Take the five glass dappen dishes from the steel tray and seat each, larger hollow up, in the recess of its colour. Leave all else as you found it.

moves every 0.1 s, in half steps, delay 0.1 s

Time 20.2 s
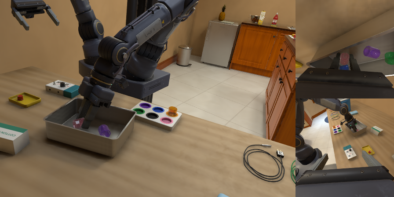C525 R407539475568556453437511423110e397477570 L463592394468591474563500422029e531500458

L515448513
L529424517498502496500
L554422522488512481500
L574440524480524463500
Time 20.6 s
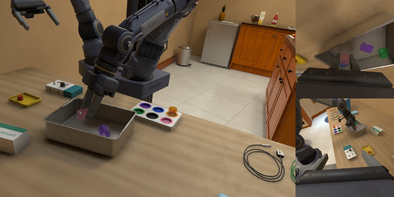C525 R407539475568556453437511423110e397477570 L467582396468591473563499422029e534495464

L587458522476530449500
L584476518476532442500
L578488517479534440500e496480530
L574492515484534435500
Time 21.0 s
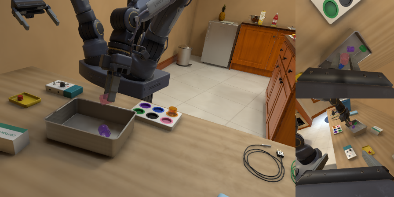C525 R407539475568556453437511423110e397477570 L484572401492592462540468414029e534485477

L571496513488532433500
L568496514492532431500
L568500514498530432500
L568502514502528432500
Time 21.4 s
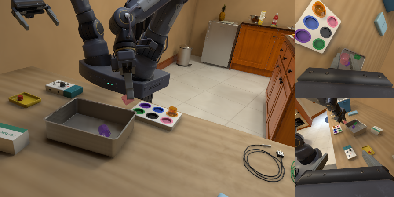C525 R407539475568556453437511423110e397477570 L501571404529582451491451413029e532483480

L568504514506526430500
L570506515509522429500
L574510515512518431500
L576518516516514433500
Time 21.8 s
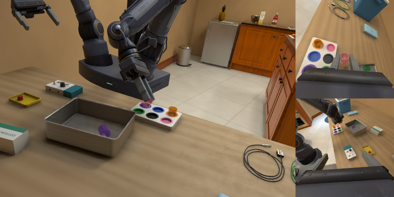C525 R407539475568556453437511423110e397477570 L514573406554565447458466416029e529485476

L564534516516510444500
L550546513514506455500e484544440
L527538509508504474500e489536455
L511522504e496522475
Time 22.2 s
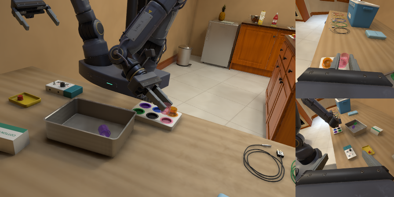C525 R407539475568556453437511423110e397477570 L527579409573544448443497418029e525491465

L501508503e499508490
hold
L499500502
hold
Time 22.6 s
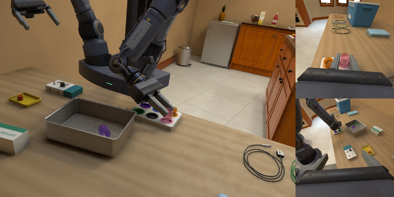C525 R407539475568556453437511423110e397477570 L529583409574542447442500418029e525494462

hold
L501500503
L499504502
L500508500500498500500
L500508500
L501508503
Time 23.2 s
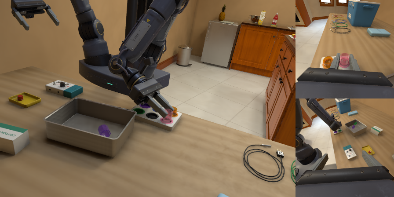C525 R407539475568556453437511423110e397477570 L529584409574542448442500418029e525495461

L501508503
L501510503
L501510503
L501510503
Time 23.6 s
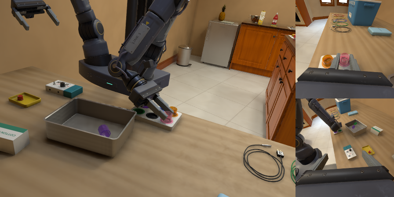C525 R407539475568556453437511423110e397477570 L529586409574542448443500418029e524496460

L502508501
L501510503
L502498501500500500500
hold
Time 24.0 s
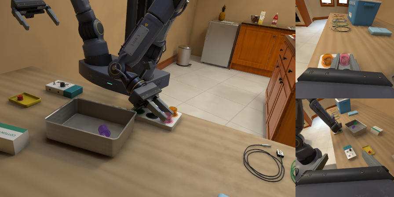C525 R407539476568556453437510423110e397477570 L529587409575541448443500418029e524497459

hold
L501500503
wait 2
L501500503502500501511
hold
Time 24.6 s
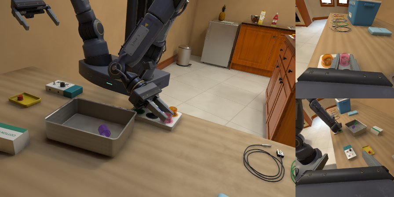C525 R407539475568556453437511423110e397477570 L529587409575541448443500418029e524497459

hold
hold
L499496502
L495484504
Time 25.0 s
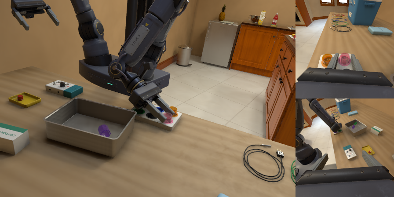C525 R407539475568556453437511423110e397477570 L529587409574542448443500418040e524497459

L487470506503500502500
L469450505519502511500
L453436498536504521500
L438444483549508531500
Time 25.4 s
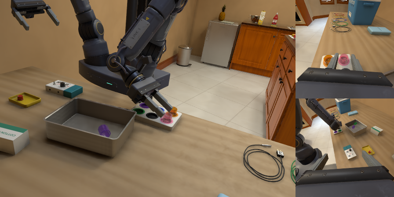C525 R407539475568556453437511423110e397477570 L525581410573547450442503418040e525492464

L429464466557512537500
L430482457558514540500
L433490457556518544500e511528465
L433496457554520547500e512544451
